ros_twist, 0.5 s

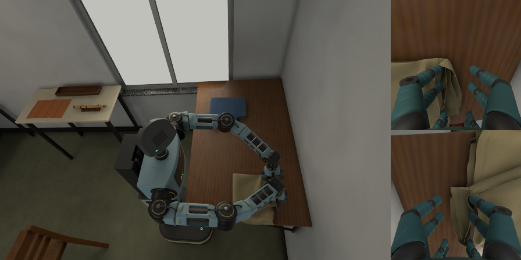R 620 -57 48, 16 6 -99, -99 -3 -16, 47, tips 18 -32 131, 19 32 132, -19 31 131, -19 -32 132. L 614 72 45, 14 -5 -99, 99 3 13, 47, tips 18 32 131, 19 -32 131, -19 -32 131, -19 32 131. Base. Camera 372 -481 1326, -16 57 -81, 99 8 -13

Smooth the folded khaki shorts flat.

right_twist: {linear: {x: 0.007, y: 0.001, z: 0.000}, angular: {x: 0.01, y: -0.03, z: 0.00}}
right_gripper: {position: 0.047}
right_thumb: {thumb_x: 0.000, thumb_y: 0.000, thumb_z: 0.000}
right_index: {index_x: 0.000, index_y: 0.000, index_z: 0.000}
right_middle: {middle_x: 0.000, middle_y: 0.000, middle_z: 0.000}
right_ring: {ring_x: 0.000, ring_y: 0.000, ring_z: 0.000}
left_twist: {linear: {x: 0.006, y: 0.000, z: 0.001}, angular: {x: 0.00, y: -0.03, z: 0.00}}
left_gripper: {position: 0.047}
left_thumb: {thumb_x: 0.000, thumb_y: 0.000, thumb_z: 0.000}
left_index: {index_x: 0.000, index_y: 0.000, index_z: 0.000}
left_middle: {middle_x: 0.000, middle_y: 0.000, middle_z: 0.000}
left_ring: {ring_x: 0.000, ring_y: 0.000, ring_z: 0.000}
cmd_vel: {linear: {x: 0.000, y: 0.000}, angular: {z: 0.000}}
